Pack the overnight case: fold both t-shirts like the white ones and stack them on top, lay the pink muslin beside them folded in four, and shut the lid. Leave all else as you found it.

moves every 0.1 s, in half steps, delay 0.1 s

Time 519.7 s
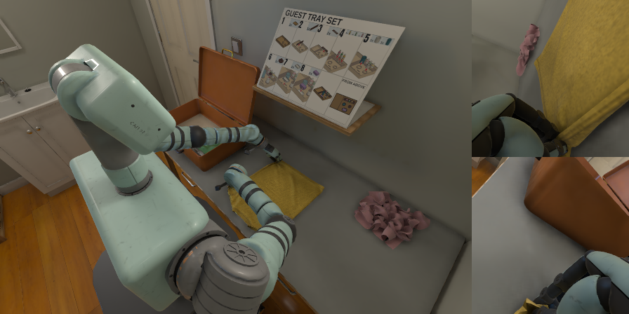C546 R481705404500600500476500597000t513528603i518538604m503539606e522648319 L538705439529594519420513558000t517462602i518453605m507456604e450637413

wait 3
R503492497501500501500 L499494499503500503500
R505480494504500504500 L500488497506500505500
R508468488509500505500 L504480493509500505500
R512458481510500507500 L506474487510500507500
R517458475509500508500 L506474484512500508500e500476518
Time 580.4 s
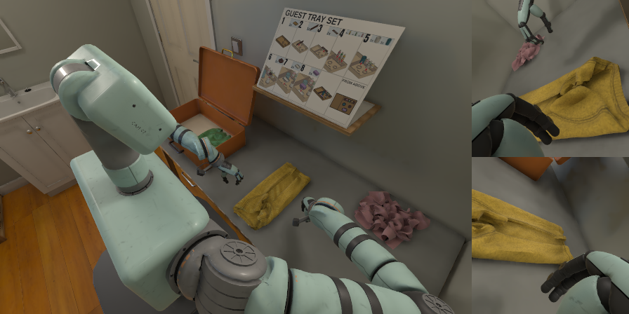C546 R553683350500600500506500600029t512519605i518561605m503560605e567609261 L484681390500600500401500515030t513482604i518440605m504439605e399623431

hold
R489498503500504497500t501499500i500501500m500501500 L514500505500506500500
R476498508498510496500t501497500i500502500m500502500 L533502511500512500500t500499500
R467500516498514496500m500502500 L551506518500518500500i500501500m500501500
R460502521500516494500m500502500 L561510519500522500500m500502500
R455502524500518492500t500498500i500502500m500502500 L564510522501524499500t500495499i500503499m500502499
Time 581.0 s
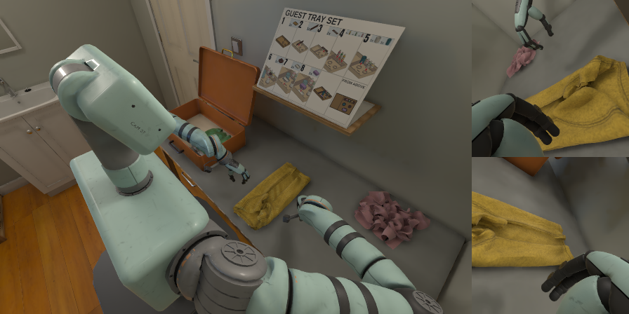C546 R547683353503600499514501599033t513516605i518562605m503562605e566613264 L493683393500600500403500525028t513481604i518440605m504440605e406621433

R450504523500518492500t500498500m500502500 L561512522501524499500t500499500i500501500m500502500
R449504524500518492500t500497500i500503500m500503500 L555514520500524500500t500494499i500503500m500502500
R446506524498520493500m500502500 L552514520500524500500t501488497i500507499m500504499
R442506529497520489500t500498500m500502500 L554514521501520499500t500501500i500500501m499500500
R437508532493522483500t500498500i500502500m500502500e462554584 L554516521501516499500t500505501m500499500
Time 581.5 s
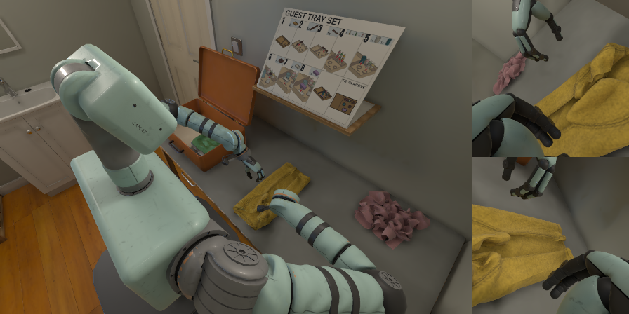C546 R533685361511599496533501594040t513513605i518565605m503566605e560630279 L511688399500600500412500548015t513472603i518446605m503444605e426619433

R428510535492524482500e447558595 L552520523500516500500i500496501
R426510538492524482500t500498500i500502500m500502500e430562593 L552522523500514500500
R431514535492524482500m500501500e420562584 L545524519501514499500
R443518527492524482500m500501500e419554567 L533526514501514499500
R463528515494520486500t500499500e436540542 L522534506501510499500
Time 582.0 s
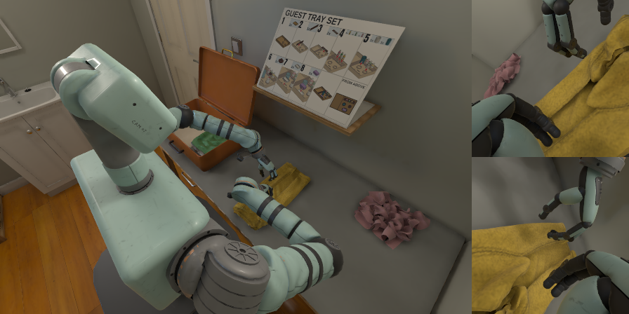C546 R515690370524596483554501584044t513511605i518568605m503568605e541646302 L524695405500600499420500559025t513479604i518442606m504442605e439625427

R480536504495512490500e460522521 L510538501501506499500
R494538497497506495500e482510508 L501536499
R501532496e496502502 L500528497
R501518496 L500514497
hold
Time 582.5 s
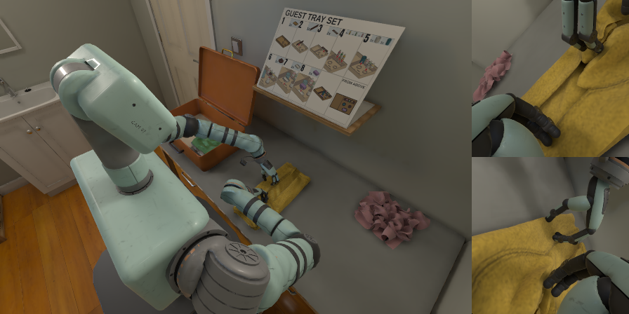C546 R513699371528594479560500580045t513511605i518568605m503568605e535649305 L526704406500600499421500562025t513480604i518442606m504442605e442630423

hold
Lm500499501
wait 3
R501496499
hold
Li500499499
R500498497 Lm499498500
hold
L499500499
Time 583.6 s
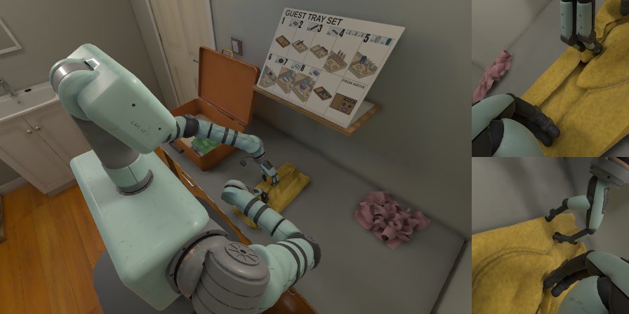C546 R513699371528594479559500580045t513511605i518568605m503568605e536649304 L525704406500600500421501562025t513480604i518442605m503442605e442631423

hold
L500500497t500495499m500501500
Lt501489498i500504500m501503500
Lt501484496i500508499m501505499
hold
Lt500494498i500504499
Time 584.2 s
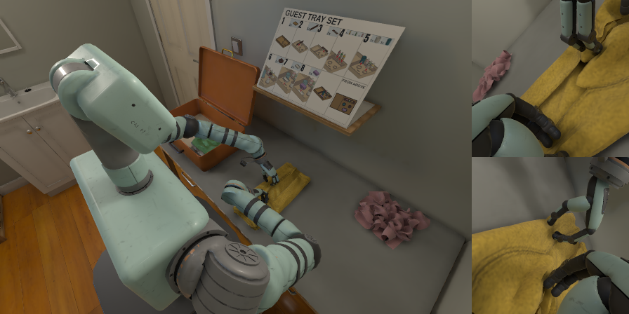C546 R513699371528594479559500580045t513511605i518568605m503568605e536649304 L526704406501600500421501562011t513469602i518446604m504445604e442631422

Lt500501501i500501500
Lt500505502i500499501m500501501
Lt500506502i500497501m500500501
L499500499i500498501
L499502499t499504502
Li500498501
Lt500503501
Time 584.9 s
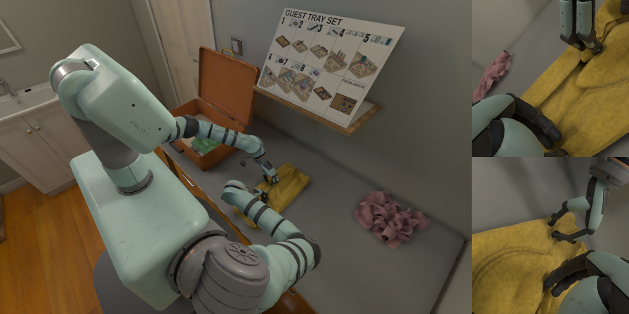C546 R513699371528594479559500580045t513511605i518568605m503568605e536649304 L526704406501600500421501562011t513471603i517447605m504447605e442631422

Lm500501501
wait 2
R499510501
R499522501
R503518497
R509508490501500501500
R519500476
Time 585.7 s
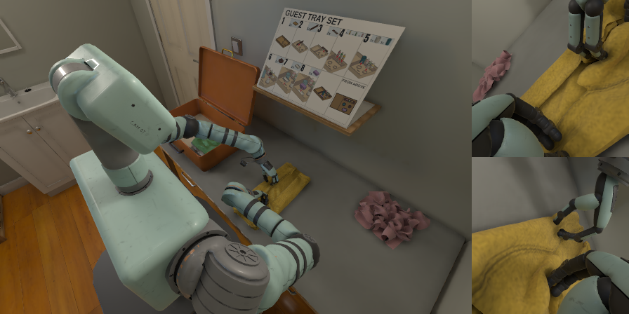C546 R513702371528594479559500580045t513511605i518568605m503568605e535649305 L526704406501600500421501562011t513471603i517447605m504447605e442631422

R528498466e531490471
R533498460
R537498458t500501500i500499500
R535498461t500507500i499496500m500498500
R531498463t501515498i499490499m500495499
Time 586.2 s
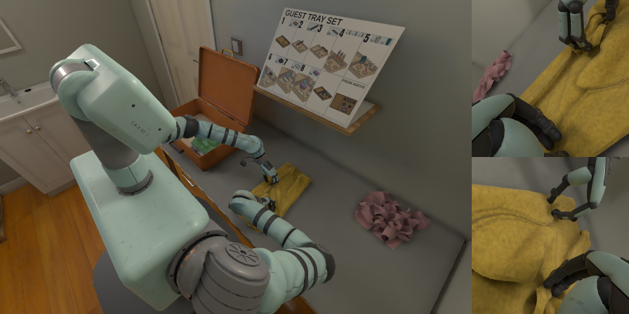C546 R522703361527594480559500581044t513511605i518567605m503568605e544647294 L526704406501600500421501562011t513471603i517447605m504447605e442631422

R529498464t502527493i499482497m500490498e527482470
R528498466t503531489i500479494m500486497
R528498466t502519493i500486496
R528500466t500505499i500495499m500494499
R529500467t499497502i500500501m500500501
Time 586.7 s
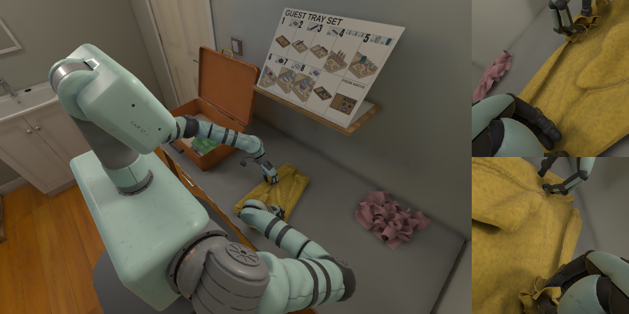C546 R529703352527594480559500580002t515538599i517549602m503555603e550643286 L526704406501600500421501562011t513471603i517447605m504447605e442631422

R529500467t499488504i500505502m500504502e523478472
R527498467t498483505i500509502m500506502e521476473
R528498466t499486504i500507502m500503502e518478471
R528500466m500501501
R529500467
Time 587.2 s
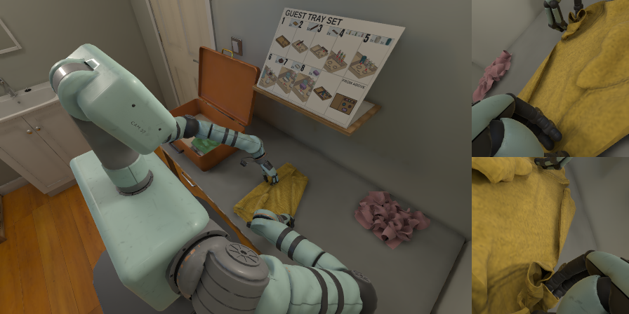C546 R538703342527594480559500580023t513522604i517558605m503558605e556636275 L526704406501600500421501562011t513471603i517447605m504447605e442631422

R531498463
R532498461
R533498460e517468467
R533498463e515466468
R529498467e510474471
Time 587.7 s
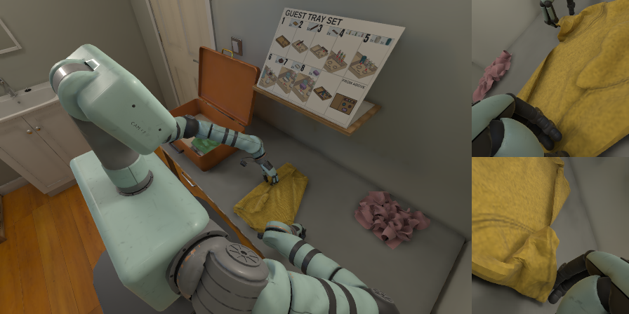C546 R547704332527594480559500581025t513521605i517558606m503558605e560629265 L526704406501600500421501562011t513472603i517447605m504448605e442631422

R523496475500498500500e507478477
R515492484502492504500e510472480
R511486494505486510500e513462479
R511474502508480512500e514450478
R514462505509478514500e514440475
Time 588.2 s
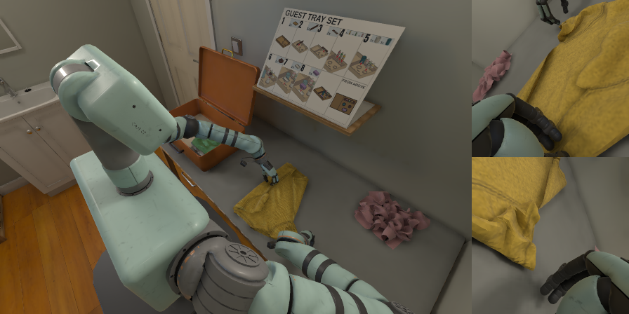C546 R552703327525595483554501584025t513521605i517558606m503558605e563622260 L526704406501600500421501562011t513472603i517447605m504448605e442631422

R515450508508478515500
R516446509506480514500
R513454509506484511500
R509466508505488510500
R504480504
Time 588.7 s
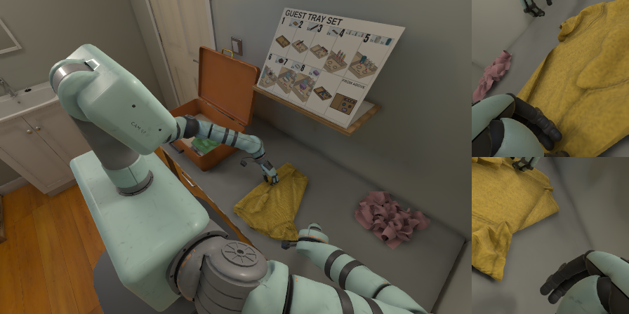C546 R557690330514599495536500593025t513521605i517558606m503558605e566604253 L526704406501600500421501562011t513472603i517447605m504448605e442631422

hold
hold
hold
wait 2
R497498503
hold
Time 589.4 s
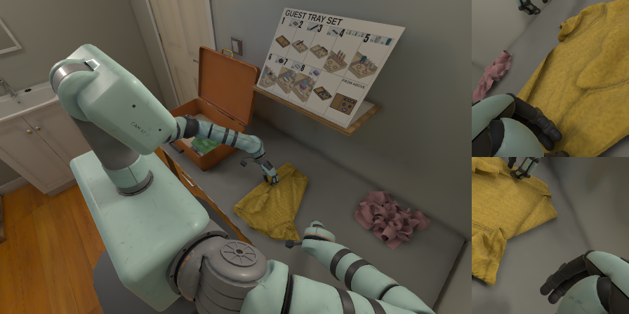C546 R557689330513599495535500594025t513521605i517558606m503558605e566604253 L526704406501600500421501562011t513472603i517447605m504448605e442631422

hold
hold
R512492505500492503500 L497492500
R529486513500486506500 L496482499
R541480523502480510500 L496470499501498501500
R547476531503474511500 L496462499
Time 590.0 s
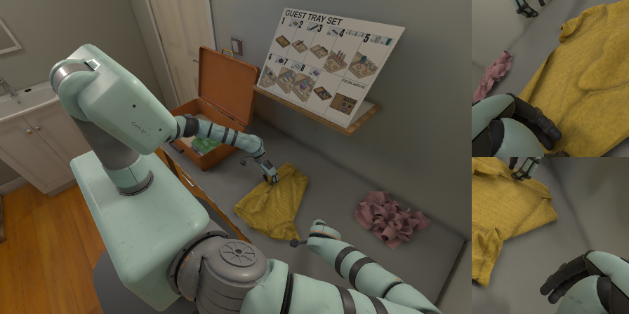C546 R561688333510599496528501596025t513521605i517558606m503558605e567599255 L526702405500600500421500561013t513473604i518445605m504447606e441629424

R549476536503472511500e513442555 L496460496500498500500t500507501i500497500m500494500
R546478539503474511500 L494462492500498500500t500505501i500498500m500496500
R545480543503474505500 L492462488500494500500t500506501i500497500m500495500
R542482549505476497500 L492464476499490501500t500503500m500498500
R536484556505478491500 L493464454500488500500t500503500i500498500m500498500
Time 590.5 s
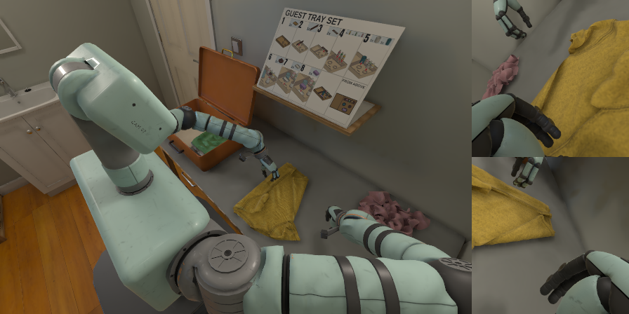C546 R575683344502600501503499600025t513521605i517558606m503558605e569583274 L524692403499600501418499558023t513478605i518442605m504442606e439621428

R526486564507478490500 L493462432500488500500e510468509
R519488568508476488500 L496466418499488499500t500502500i500498500m500498500
R512492567508476488500 L498472412499486499500t500502500
R504494565508480488500 L501480418499486501500
R496498564507482490500 L502488426499488501500
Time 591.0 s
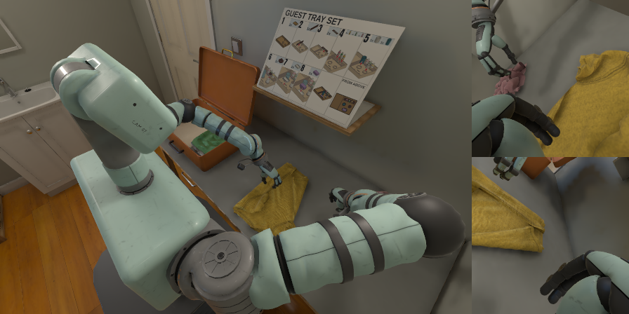C546 R582680360510599509482493598025t513521605i517558606m503558605e567581291 L524684386500600501413500549028t513481605i518440605m504440606e442617429

R488502564504484490500 L503496433500490500500
R481504569502486491500 L505500440500492500500
R474506571504488493500 L507502444499492499500
R468510571504488493500 L508504443499492499500
R464512567503488494500 L514506445500492500500
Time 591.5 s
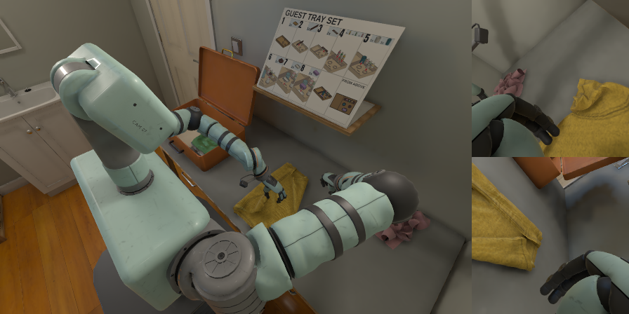C546 R579682380516598514467492594025t513521605i517558606m503558605e562586307 L526684368499600500409499540029t513482605i518440605m504440606e449623423

R460514563503490494500 L520506448500494500500
R456516558503490494500 L526508450500496500500
R455518551503492494500 L531512450
R454520545501494496500 L537518450501498499500
R454522545500494497500 L540522447
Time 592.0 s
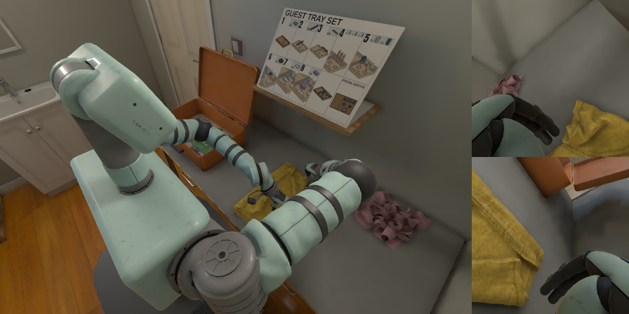C546 R568687397520596518458492590025t513521605i517558606m503558605e554594320 L532687354499600500407499536029t513482605i518440605m504440606e458630412

R454526545500494497500 L541526445
R455526541500496497500 L542528447
R465520530e472538523 L534524456
R476514521501498499500e482534511 L522516469
R486506509 L511508485
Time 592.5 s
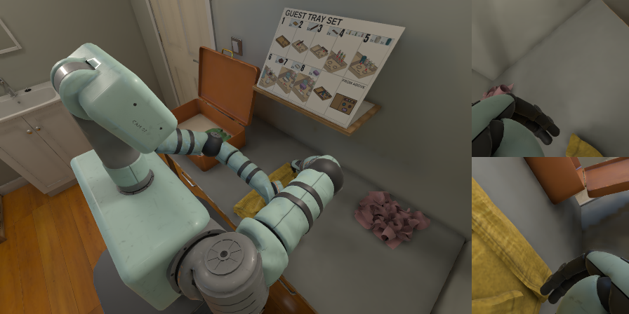C546 R557694408521596518454494588025t513521605i517558606m503558605e544603330 L544695340499600500406499535029t513482605i518440605m504440606e469634396

R495498503
hold
hold
hold
L499498499
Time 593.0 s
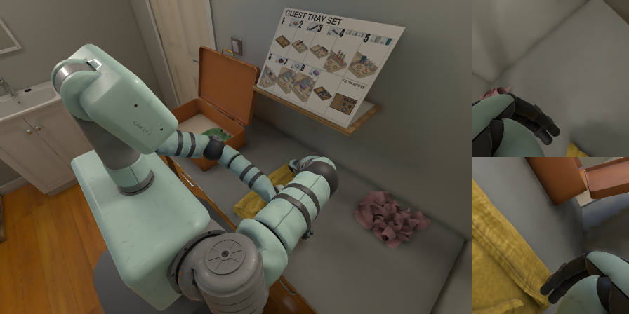C546 R556695410521596518453493588025t513521605i517558606m503558605e543605331 L545696338499600501406499535029t513482605i518440605m504440606e470635394

R498496496
hold
R498496496
hold
hold
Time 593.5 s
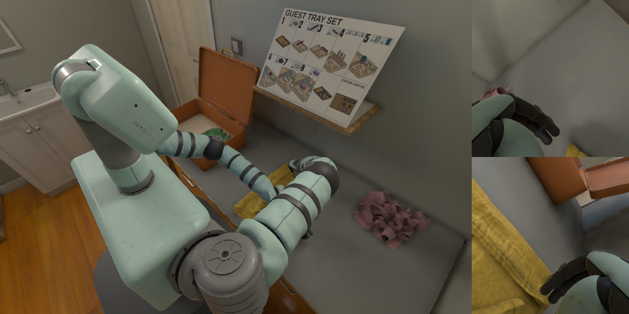C546 R556695410521596518453493588025t513521605i517558606m503558605e544605330 L545696338499600501406499535029t513482605i518440605m504440606e470635394

R497502497 L499502499
R494510497 L499510499
R494516497 L496516499
R494520497 L496520499499500499500
R493522496 L496524499
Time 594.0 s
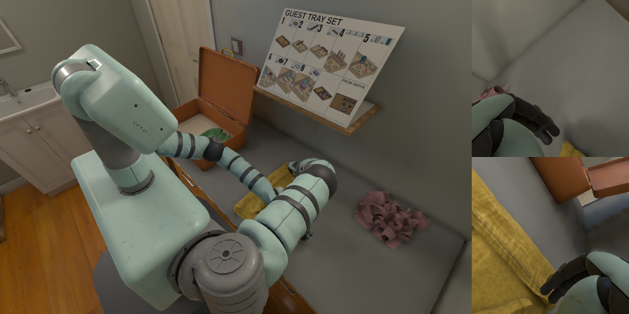C546 R555699410521596518453493588025t513521605i517558606m503558605e542609330 L545700338500600500406500535029t513482605i518440605m504440606e469637393

R493522496e491534495 L496524499
R494516497e491530495 L497518497
R496508499e491522498 L499510499
R496504499e494514500
hold
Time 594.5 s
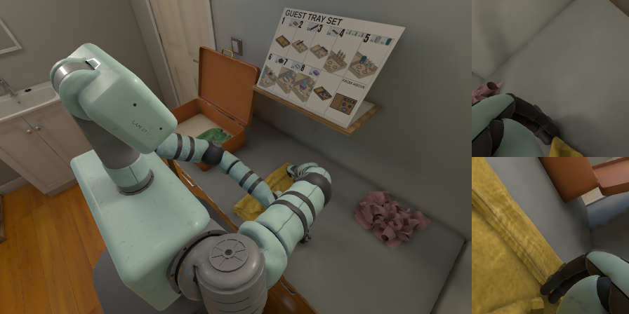C546 R554703409521596518453493588025t513521605i517558606m503558605e541614329 L545705338500600500406500535030t513482605i518440605m504440606e468639391

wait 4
L497500500
L497502500
hold
L499502499
hold
hold
R500496497t500501500i500499500m500499500 L497502500t500497500i500503500m500503500
R501496496t501508498i500495499m500497499 L494502500t501488497i500508498m500505498
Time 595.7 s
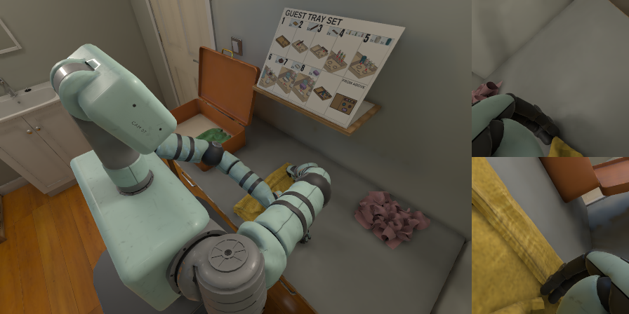C546 R554704409521596518453493588025t513521605i517558606m503558605e541615330 L545705338500600500406500535029t513482604i518440605m504440606e469639390

Rt500503500i500497500m500497500 L493502502t502473491i499517495m500509497
R498498496t500504499i500497499m500498499 Lt505462483i499523491m500513495
R500498494t501515495i500490497m500495498 L496500502t504469484i499519492m500512496
Rt503529487i499480492m501490496 L494498500t504477487i500517492m500509497
R500496494t505533481i499478489m501488495 L493498499t505476486i502519492m500508497
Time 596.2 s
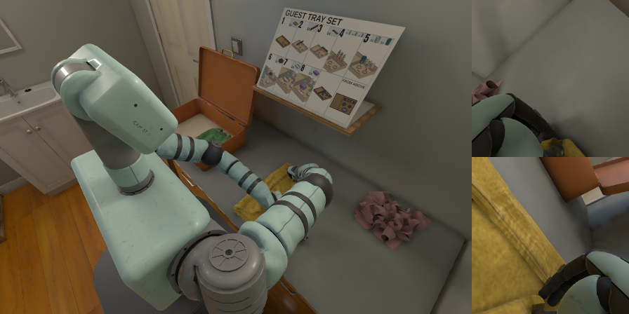C546 R555704409521596518453493588006t513532602i517549603m503553604e542615329 L544705338500600500406500535000t512463600i514451602m504451602e468640391

Rt504525485i500483491m500490496 L493498502m501509497
R500496497t504522487i500482491m500494498 L493498502t504475485i501521491
R501498496t504521487i499481491 Lt505474484i501522490m501510496
Rt505522487i500479490m500495499 Lt505473483i501523489m500511495
Rt505522486
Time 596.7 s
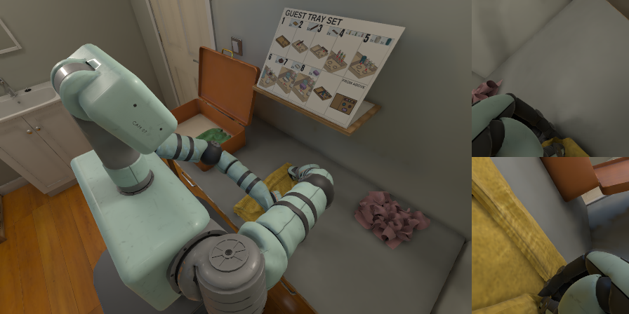C546 R555704408521596518453493588000t513541599i518547603m504544601e542615328 L543705339500600500406500535000t514463601i517452604m505452604e467640392

Rt505523485i498478489m500494498 L496500499t504472483i499523488m499511495
Rt505524485i499477488m501494498 Lm500511495
Lt504471482
Rt505525484i498476488m500495498 Li499524488m501511495
Ri498476487 Lm500512494
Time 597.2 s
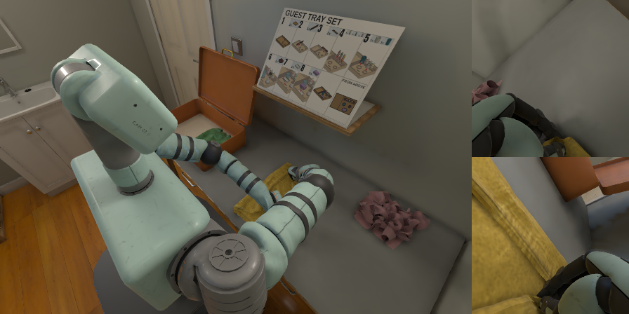C546 R555704408521596518453493588000t513542600i518547604m504541602e542615328 L543705339500600500406500535000t514463601i518451604m504453604e467640392

Rt505525483i498475487m500494497
Rt505526482i498475486 Lt504470481i499525487
Rt505524483m501495497
Rm501494497
Lm501512494
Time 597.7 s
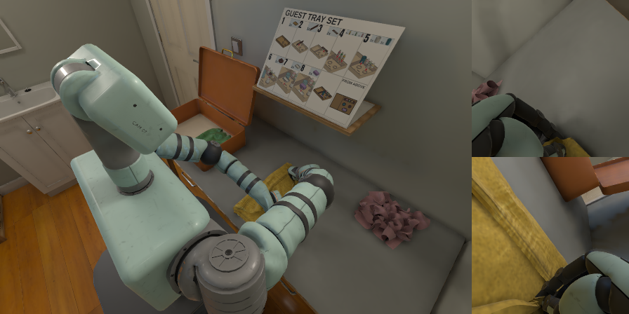C546 R555704408521596518453493588000t512544599i518545604m504540601e542615328 L543705339500600500406500535000t514464602i517452605m504453604e467640392

hold
hold
hold
Rm499498500 Lt503469480
Ri497476486
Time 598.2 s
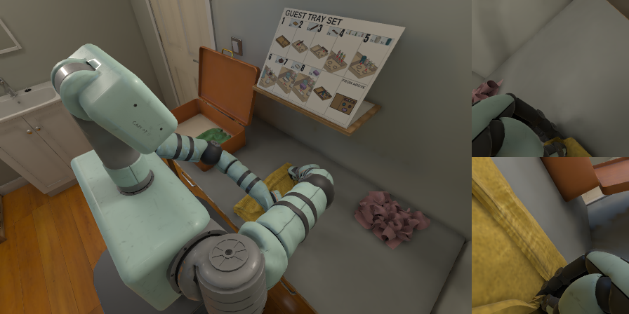C546 R555704408521596518453493588000t513544600i519545604m505536599e542615328 L543705339500600500406500535000t515464602i518452605m508453605e467640392

R499494499 L496496499
R499490499t506524484 L494486500499500499500
R501486499 L495472503496500496500
R505480497i497476486 L491460508494500495500e492486530
R510476495501500499500m500499500 L484454512494500495500
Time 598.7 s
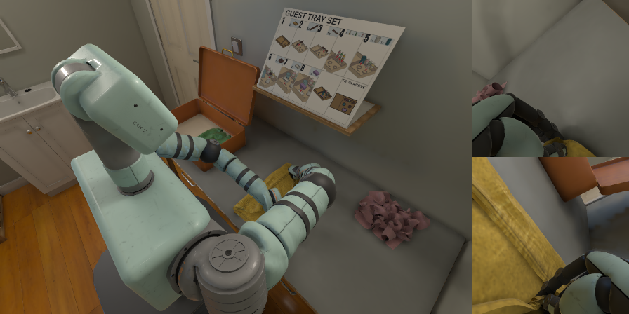C546 R556702408521596518453493588000t512545599i518545605m504535599e543613328 L542701339502600498406503535000t515464602i518452605m508453605e466639395

R518472492503500497500t506524483i497475486 L480456520494498495500
R526472489504500496500 L476460524494498495500
R535478485505500494500 L472464526494500495500
R537484482505500494500i497475485m500498500 L470468527493502496500
R539490481504500496500 L470474530493500496500
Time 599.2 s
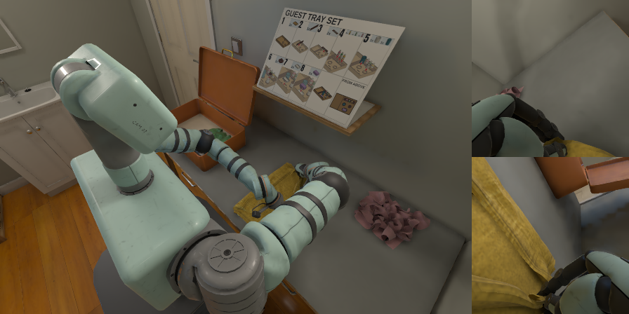C546 R565696405525594522452492588000t512547599i519544605m504534599e549608323 L536690346508599491407510534000t515464602i518452605m508453605e457636408

R539494481504500496500 L468478533494500495500
R537502480504500496500 L465480533494500495500
R530506481504500496500 L465484533496500496500
R521504489503500494500 L464490535496500496500
R507502495498500493500 L464496535494500495500
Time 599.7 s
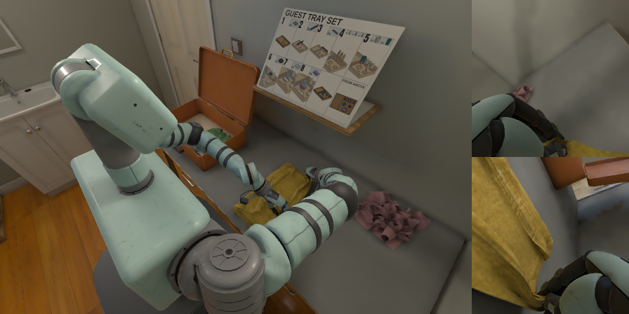C546 R574697401529592525452491587000t512546599i519544605m504533598e552612319 L527685356513598486407516533000t515464602i518452605m508453605e445635418

R496496504494500492500 L464500535494500495500
R489494509491500492500 L464502535494500495500
R485496514491500492500 L464506535494500495500
R482498517490502491500 L465512536494500495500
R480504517490502491500 L468518533493500496500
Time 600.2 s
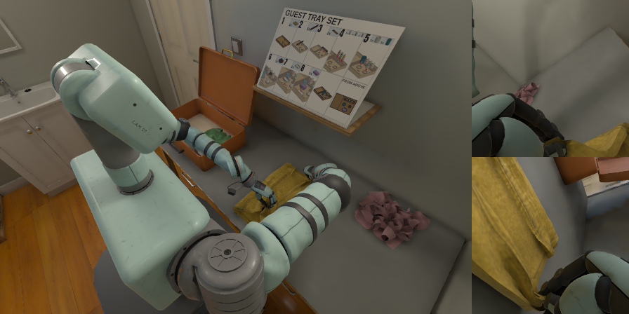C546 R573697403535592519452500588000t512546599i519544605m504533598e549609323 L518687364517597481408523532000t515464602i518452605m508453605e433635423

R481506518491500489500 L469522529494500495500
R481510518490500491500 L472528526494502495500
R482512514488500489500e458526526 L474536523494500495500
R486512509488500489500e463530518 L481540518494500495500
R492510506491500489500e465530515 L488538511494500495500i498525486
